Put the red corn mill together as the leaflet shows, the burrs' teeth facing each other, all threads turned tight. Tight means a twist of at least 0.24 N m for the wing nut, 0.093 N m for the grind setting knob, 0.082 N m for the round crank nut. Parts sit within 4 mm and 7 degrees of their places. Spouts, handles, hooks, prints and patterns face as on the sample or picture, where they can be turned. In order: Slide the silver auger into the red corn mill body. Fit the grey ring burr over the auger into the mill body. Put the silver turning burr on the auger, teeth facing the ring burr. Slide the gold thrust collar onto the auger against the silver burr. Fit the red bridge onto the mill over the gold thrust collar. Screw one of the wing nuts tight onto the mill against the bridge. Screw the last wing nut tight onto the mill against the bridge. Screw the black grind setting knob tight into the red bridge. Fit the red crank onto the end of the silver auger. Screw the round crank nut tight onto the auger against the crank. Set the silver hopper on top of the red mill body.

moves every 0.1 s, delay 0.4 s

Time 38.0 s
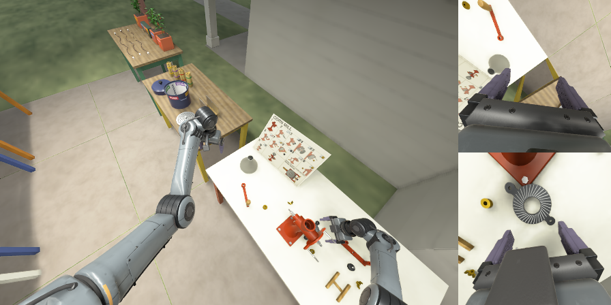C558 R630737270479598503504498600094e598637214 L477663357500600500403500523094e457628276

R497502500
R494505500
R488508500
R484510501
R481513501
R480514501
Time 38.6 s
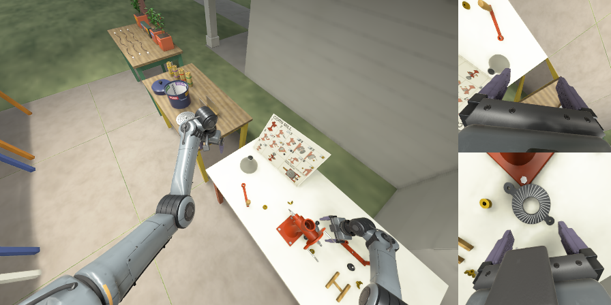C558 R630737270479598503504498600094e598637214 L477663357500600500403500523094e457627276

R483513501
R487511501
R491510500
R494508500
R497505501
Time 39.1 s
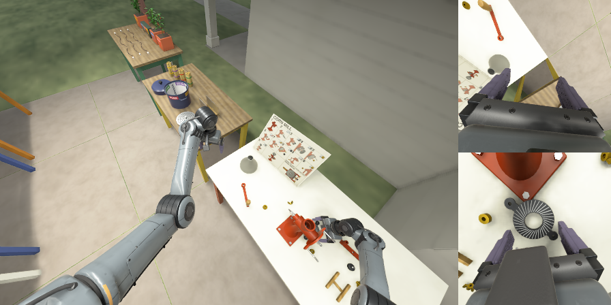C558 R621743271479598503504498600094e593641213 L477663357500600500403500523094e457627276

R499503501
hold
hold
R499502500501500500460
R499502500501500500460
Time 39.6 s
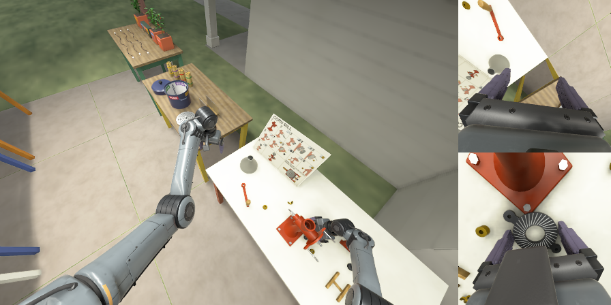C558 R617748271479598503504498600094e591642213 L477663357500600500403500523094e457627276

R499502500501500500460
hold
R499502503502499500490
R499502503502499500490
R499502503502500500490
hold
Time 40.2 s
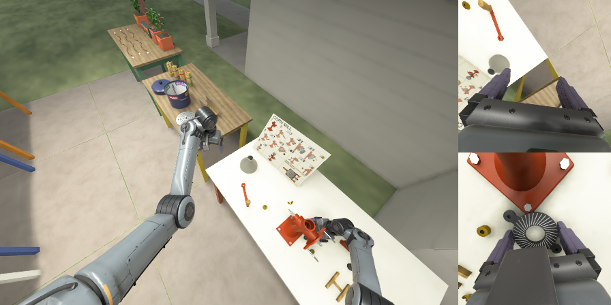C558 R617748270479598501504499600089e591642214 L477663356500600500403500523094e457627276

R499501502
hold
hold
hold
hold
R500500502
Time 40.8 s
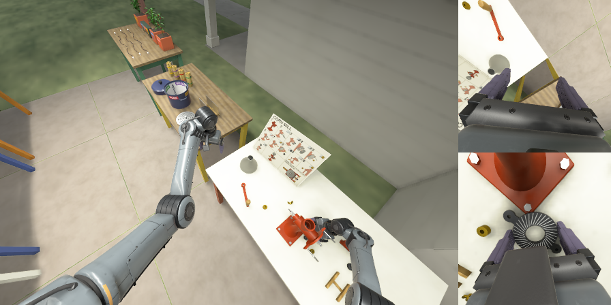C558 R617748271479598501504500600089e591642214 L477663357500600500403500523094e457627276

R501498502
R504494503
R508490502e501500497
R514485502e503498499
R517482502
R520481504
R519483504
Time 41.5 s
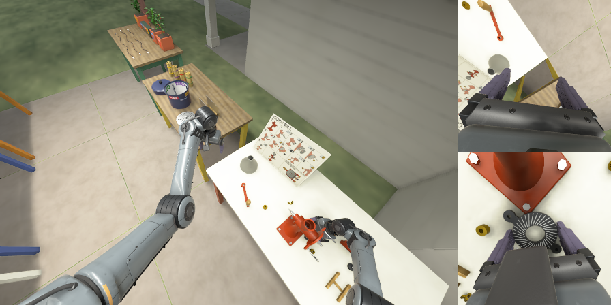C558 R618746271479598503504498600089e591642213 L477663357500600500403500523094e457627276

R513488502
R508493501
R504497501
hold
hold
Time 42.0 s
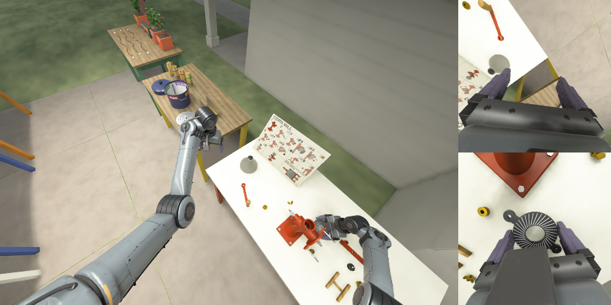C558 R627738273479598503504498600089e595639214 L477663357500600500403500523094e457627276

hold
R501498496502500501500
R503496490505500502500
R506493481508501503500
R507490475511502504500
R508487471513502506500
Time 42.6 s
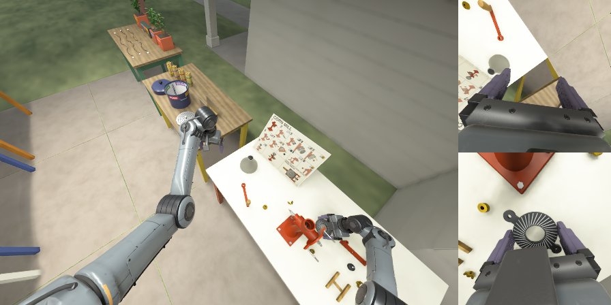C558 R628737273479598503504498600089e596638215 L477663357500600500403500523094e457627276

R508486468515502507500
R506484470516502508500
R502485472515502508500
R501485477515502509500
R499485479515502510500e514490479
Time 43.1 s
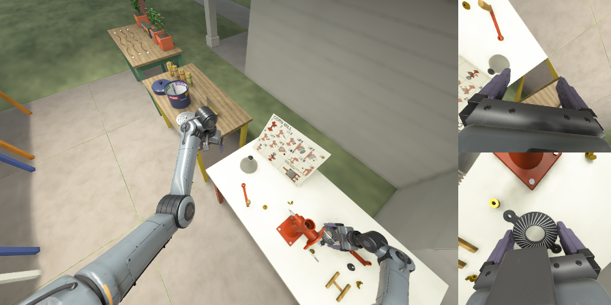C558 R631732262473594520506482598089e597641201 L477663357500600500403500523094e457627276

R497485482515501510500e520484475
R495485483514501510500e522481477
R492485485514501511500e521480485
R491485487514501511500e520481495
R491486490513500510500e518483503
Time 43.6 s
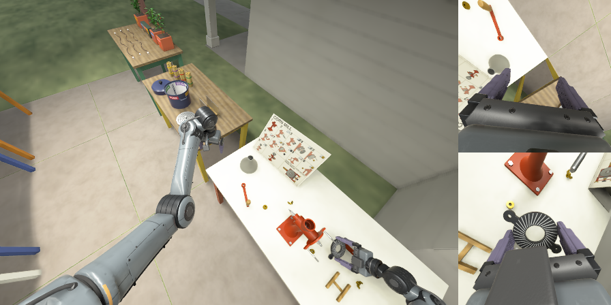C558 R632724248461579547515455588089e600640187 L477663357500600500403500523094e457627276

R490487493512500510500e516486512
R491488495511500509500e513488515
R493488495510500508500e510491511
R492488495510500508500e506493502
R488488496511499509500
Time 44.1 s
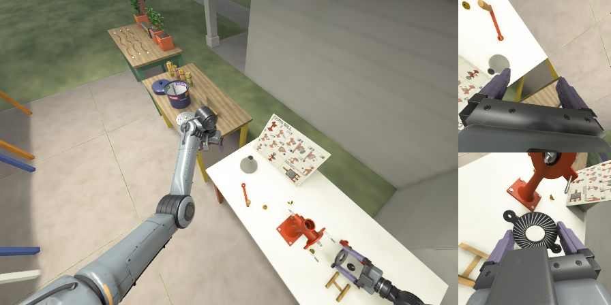C558 R627717240449555565527438574089e611630180 L477663357500600500403500523094e457628276

R484486496513499511500
R482485498514498512500
R481485499514498512500
R482485502513498511500
R482487504512498509500
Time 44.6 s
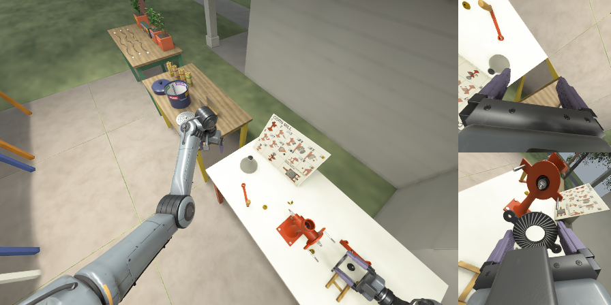C558 R623710237441533574537429560089e616625184 L477663357500600500403500523094e457627276

R483490508510499507500
R485493510506499505500
R489496510503499503500
R494498508
R496500505
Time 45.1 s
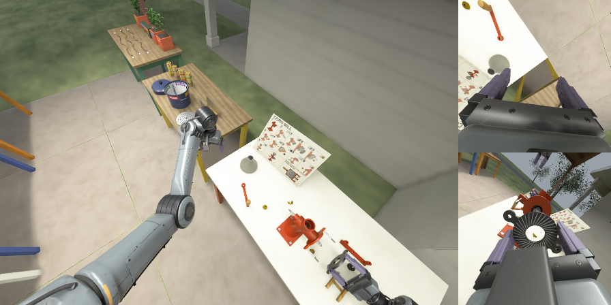C558 R613703238435501576550425544089e614627182 L477663357500600500403500523094e457627276

hold
hold
hold
hold
R499499502
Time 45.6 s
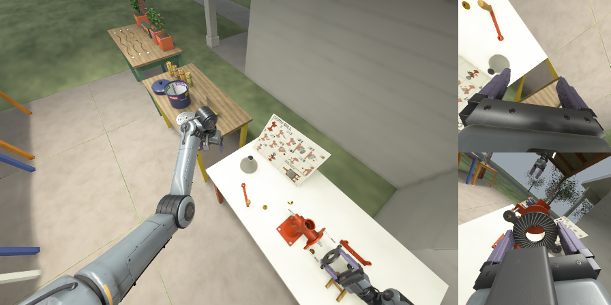C558 R607701242434493575553425540089e613628183 L477663357500600500403500523094e457628276

R497499504
R494499507500501499500
R493499508
R494500507
R496500507
R497499505
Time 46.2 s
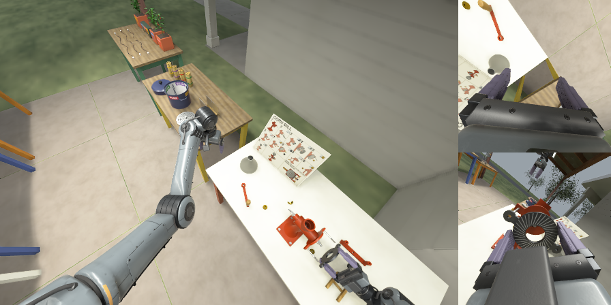C558 R606701243434494575553425540089e613628183 L477663357500600500403500523094e457628276

R498499503
R499500501
hold
hold
hold
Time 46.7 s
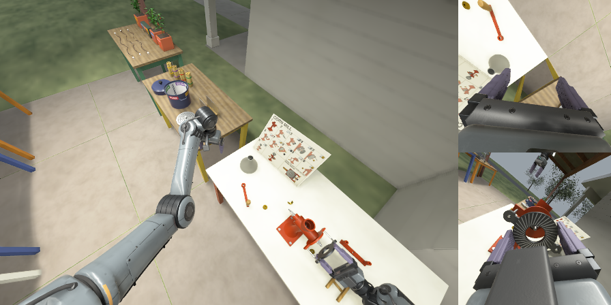C558 R604701247435494575552425540089e612629183 L477663357500600500403500523094e457628276

R500499502
R499499503
R497499505
R495500506e498503505
R494500507
R495499507
R497499505
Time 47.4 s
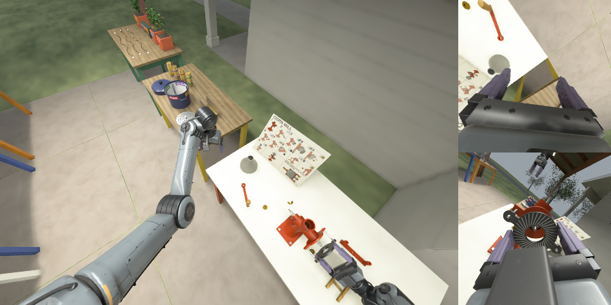C558 R603701248435494575552425540089e612630183 L477663357500600500403500523094e457627276

R498500503
hold
hold
hold
R498500503
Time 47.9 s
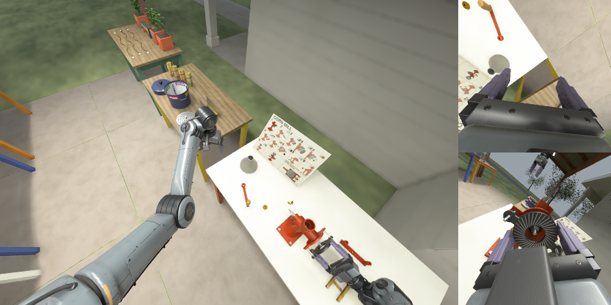C558 R601701251435494575552425540089e610631185 L477663357500600500403500523094e457627276

R496500506
R493499509
R492499511
R492500511
R494499509
R496499506
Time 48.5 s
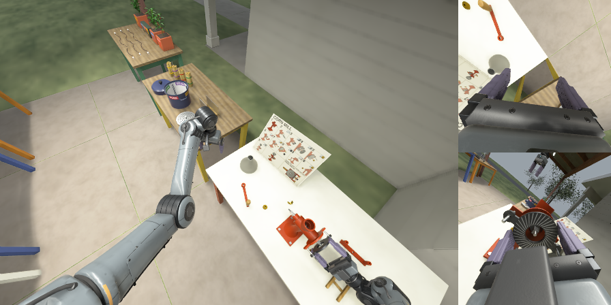C558 R599701253435494575552425540089e610632185 L477663357500600500403500523094e457627276

R498500503
hold
hold
R498500502500499500510
hold
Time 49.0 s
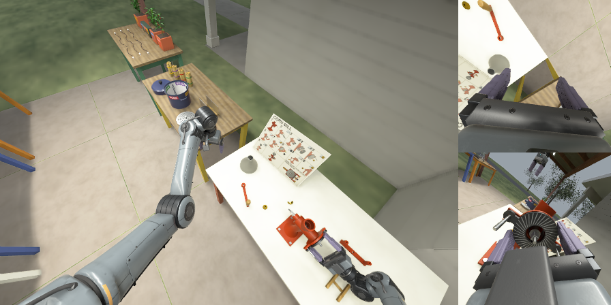C558 R596701257435494576553425539089e608634186 L477663356500600500403500523094e457627276

hold
hold
hold
hold
hold
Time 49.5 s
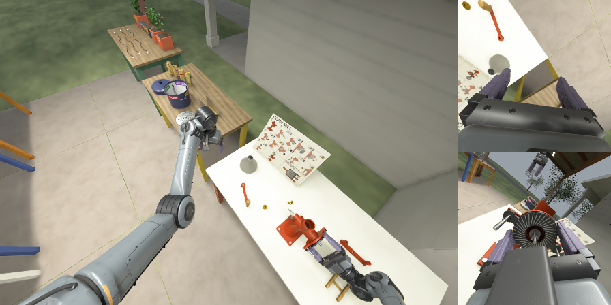C558 R596701257435493576553424539089e608634186 L477663357500600500403500523094e457627276

hold
hold
hold
hold
hold
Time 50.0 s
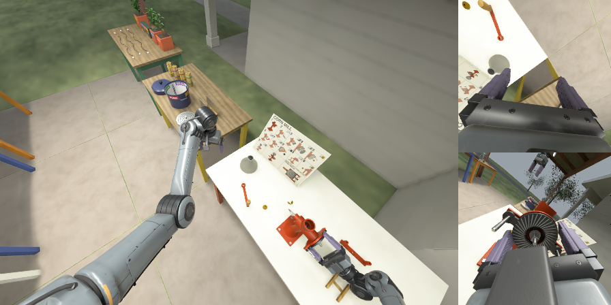C558 R596701258434494575552425539094e608634187 L477663357500600500403500523094e457627276

R501500500
R502500498
R505500495500501500500
R509501490
R514502484500501499500
R519503477499500498500
R522505472497499496500
R522508470494498494500
R520511470492497491500
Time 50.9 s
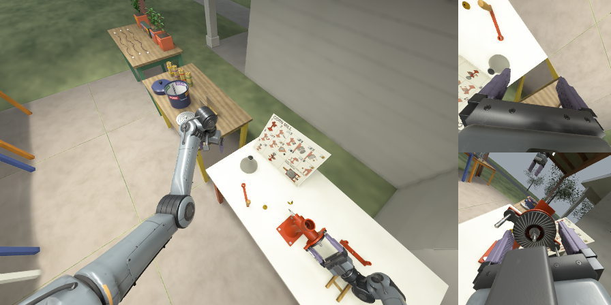C558 R598701255435494576553425539094e609633186 L477663357500600500403500523094e457627276

R518513472490496488500
R517514473488496486500e508489492
R516514474488496486500e506491490
R515514473488496486500e505490482
R515514473488496486500e503489477
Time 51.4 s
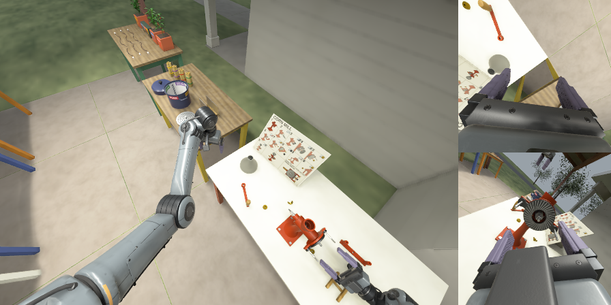C558 R609705241433506574544423546094e614627182 L477663357500600500403500523094e457627276

R516514474489496486500e503488474
R516513475489497487500e501489474
R516513474489497487500
R517513474489497486500
R518512475489498486500
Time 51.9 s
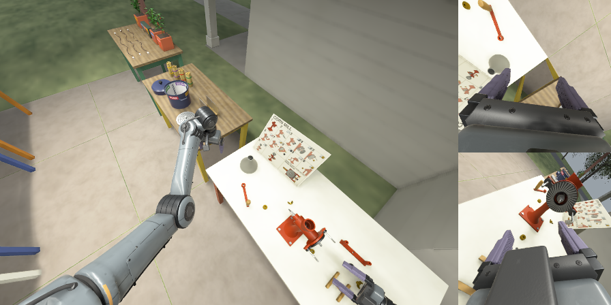C558 R618712226434540564520428566094e617621173 L477663357500600500403500523094e457627276

R517512474488498486500
R517512474488498486500
R517512474489498486500
R517512474489497486500
R517512474489497486500
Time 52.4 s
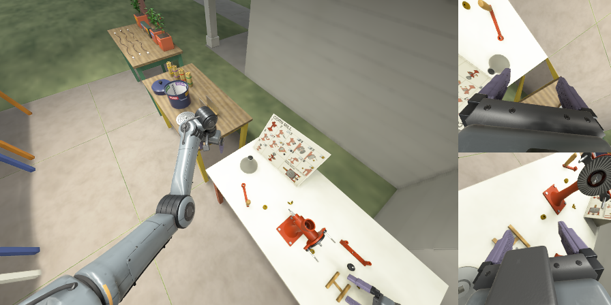C558 R627719211445568549499441581094e617615160 L477663357500600500403500523094e457627276

R518511475489498486500
R518511473489498485500
R518511473489498485500
R518511473489498485500
R517509476490498486500e494500491
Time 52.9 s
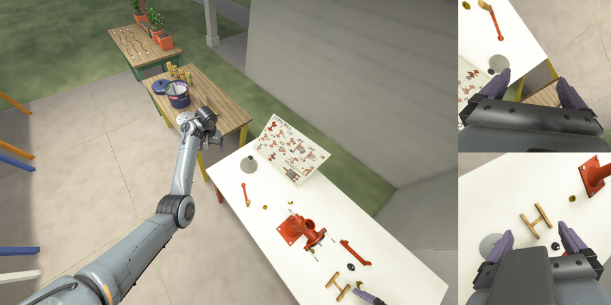C558 R636726197464588529482462591094e616609152 L477663357500600500403500523094e457627276

R515508478491498487500e494502492
R512506483492498490500e497501496
R508504489495499493500
R504502494498499496500
R501501497499500499500
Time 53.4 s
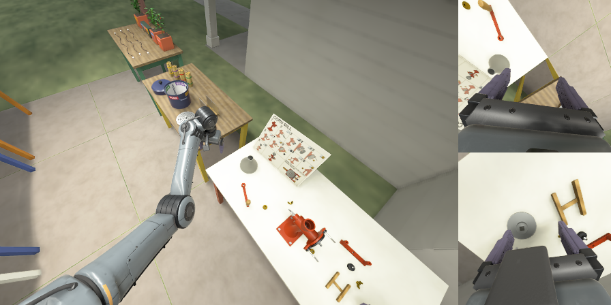C558 R646731183489599509472488595094e614606146 L477663357500600500403500523094e457627276

hold
hold
hold
hold
hold
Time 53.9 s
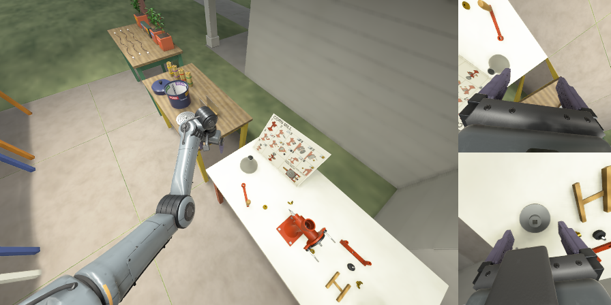C558 R650733177500600500469500595094e613606145 L477663357500600500403500523094e457627276

R500503500500499500462
R499506500500498500500
R499510500500497500500
R499514500500496500500
R499517500500497500500
R499519500500497500500
R500517500
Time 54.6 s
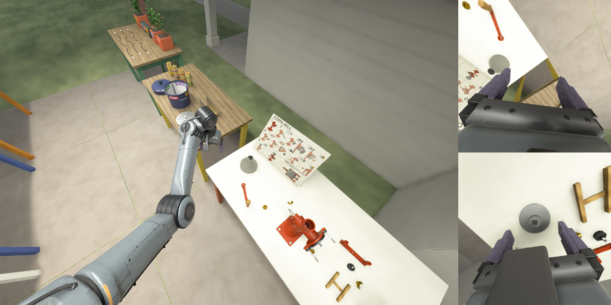C558 R650735177500600500468500595093e613607146 L477663357500600500403500523094e457627276

R500514500
R500511500
R500508500
R500504500
R500502500
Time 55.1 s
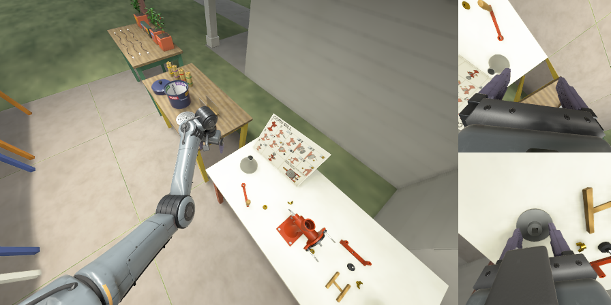C558 R649744177500600500462500593056e612614151 L477663357500600500403500523094e457627276

hold
hold
R500501500500500500460
R500501500500500500460
R500501500500500500460
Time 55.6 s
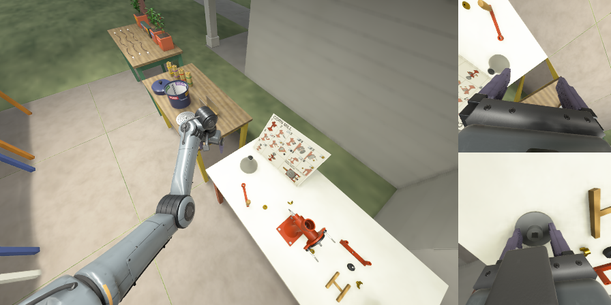C558 R649747177500600500462500593056e611618153 L477663357500600500403500523094e457627276

R499501500500500500460
R499501500500500500465
hold
hold
hold
hold
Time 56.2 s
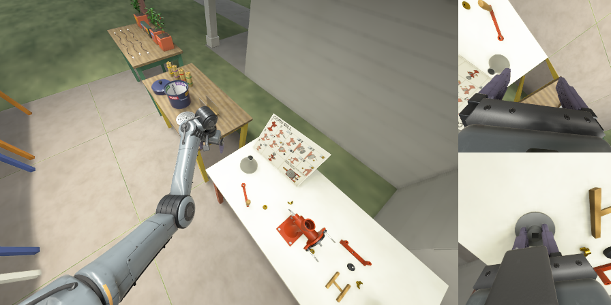C558 R649747177500600500462500593030e611618153 L477663357500600500403500523094e457627276

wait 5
R500500500
R500498500
R500495500
R500487501501500500500
R499479502502500501500
R497475506504499502500
R494475511507498503500
R490479517510497504500
R487484521513496505500
R486487524515496506500e494498490
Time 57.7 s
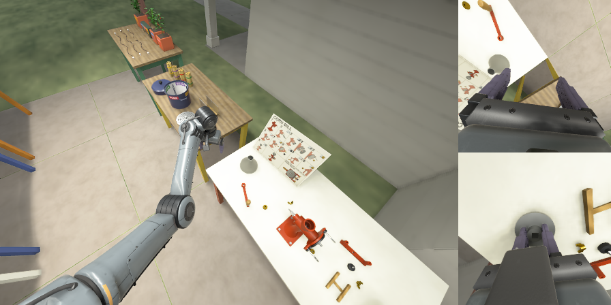C558 R649742177500600501462499593030e612613150 L477663357500600500403500523094e457627276

R486489524515496506500
R485489524516496506500
R485488524516496506500
R485488524515496506500
R485488525515496507500
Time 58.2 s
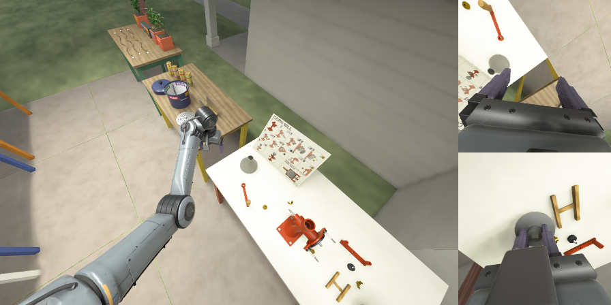C558 R643732187491597521458477588030e612606143 L477663357500600500403500523094e457627276

R486487524516496507500
R486487523516496506500
R485487523515496506500
R485487524515496506500
R486487523515496506500
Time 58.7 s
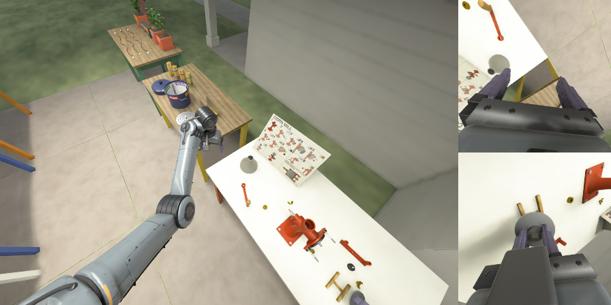C558 R635726201478586547456448574030e610607141 L477663357500600500403500523094e457627276

R485487522516496506500
R485486523516496506500
R486487523515496507500
R486487522515496507500
R486486522515496506500
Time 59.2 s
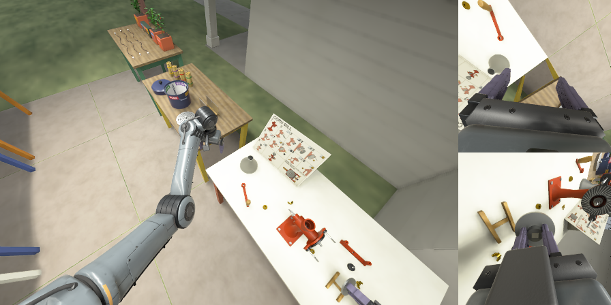C558 R627719214465565567458425551030e609611143 L477663357500600500403500523094e457627276

R485486522515496506500
R486486522516496506500
R486486521516496506500
R486486521515496506500
R485487521513496506500
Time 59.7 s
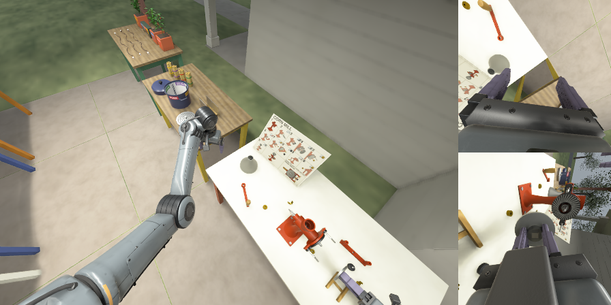C558 R619712226453539579465409524030e609617150 L477663357500600500403500523094e457627276

R485489521512497505500
R486492519509498504500
R488495516505499502500
R492497512503499501500
R495499508
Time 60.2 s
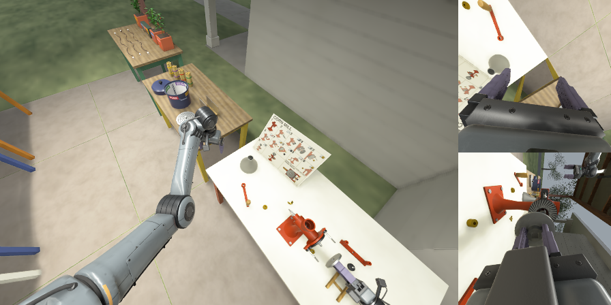C558 R611704238444510582475403495030e610624160 L477663357500600500403500523094e457627276

hold
hold
hold
R500499500
hold
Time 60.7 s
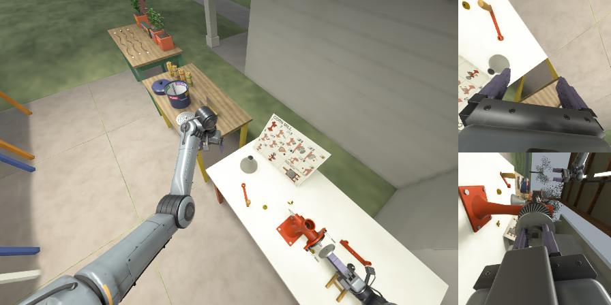C558 R605702246442500581479403485030e609627165 L477663357500600500403500523094e457627276

hold
R499500503499500501500
R496499506498500502500
R493499509498500503500
R491499511498500504500
R492499511498501503500
R493499510
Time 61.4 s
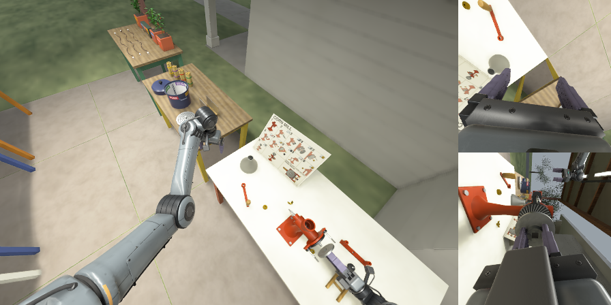C558 R605702246442500581480403485030e609627165 L477663357500600500403500523094e457627276

R494500508499500501500
R495500507
R496499507
R496499507
R497499506
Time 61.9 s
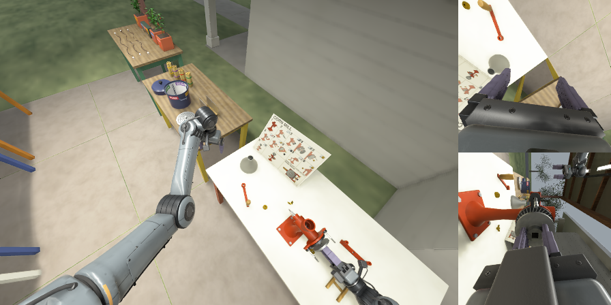C558 R601702252442500582484402489030e607629164 L477663357500600500403500523094e457627276

R498500504
hold
hold
R499499501
hold
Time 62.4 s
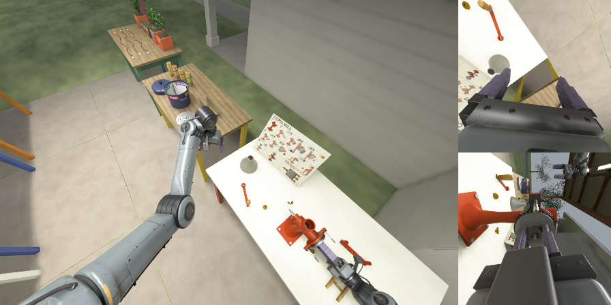C558 R598702255442501581485402490030e606630165 L477663357500600500403500523094e457627276

hold
R499500501500500500524
hold
hold
hold
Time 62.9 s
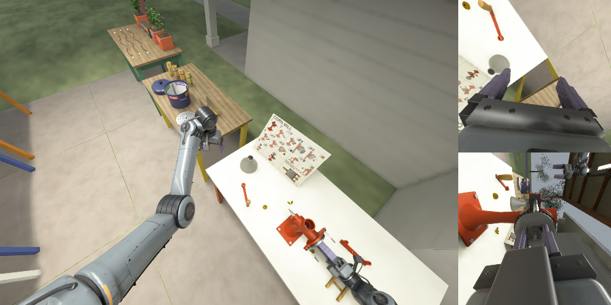C558 R598702256442501581485402490030e606630165 L477663357500600500403500523094e457627276

hold
R499501501
hold
hold
hold
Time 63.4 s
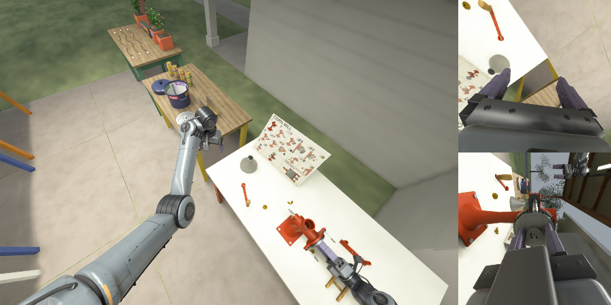C558 R598701256442500581485402490050e606630165 L477663357500600500403500523094e457627276

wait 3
R500501500
R501501499
R504500495
R508500489
R513501483499501500500
R516501479498502501500
R517503479496503502500
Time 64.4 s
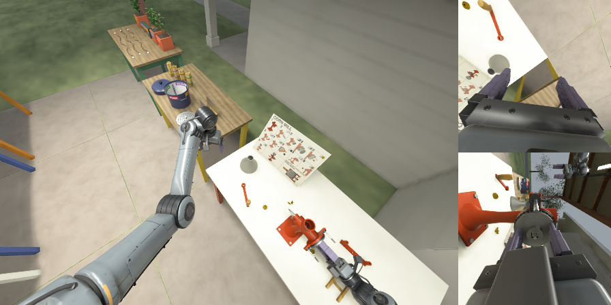C558 R598702255442500582485402490054e606630165 L477663357500600500403500523094e457627276

R514505483493505502500
R510507490491507503500e491501486
R506508495489508505500e486505484
R504509500487509505500e482506482
R503510500486510505500
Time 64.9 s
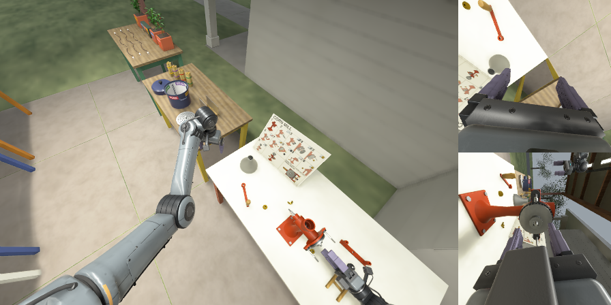C558 R606703246445503584486401495054e607628162 L477663357500600500403500523094e457627276

R503510500486510505500
R503510501487510505500
R504509501487510505500
R503510500486510505500
R503510500486509505500
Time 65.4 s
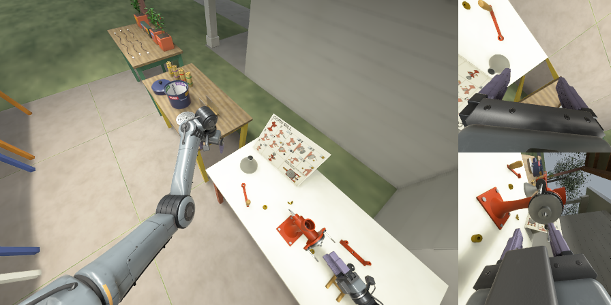C558 R609708244459519589496402520054e599630153 L477663357500600500403500523094e457627276

R502510500487509505500
R503509501487510504500
R502510500487510505500
R502510500487510505500
R502509500487510505500
